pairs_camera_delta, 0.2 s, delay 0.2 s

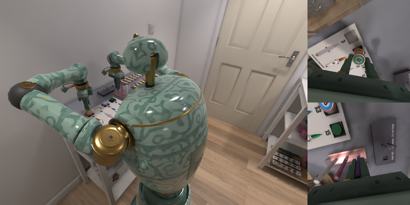R -258 -114 1089, -3 81 58, -82 -36 45, 11. L -382 19 874, -3 81 59, -27 -57 77, 36. Base. Camera 625, 3 -81 -59

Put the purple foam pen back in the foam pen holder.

R: position x=-1 y=+8 z=+5 grip=-11 | L: position x=+0 y=+0 z=+0 grip=-14 | base forward=+0 left=+0 turn_left=+0.0
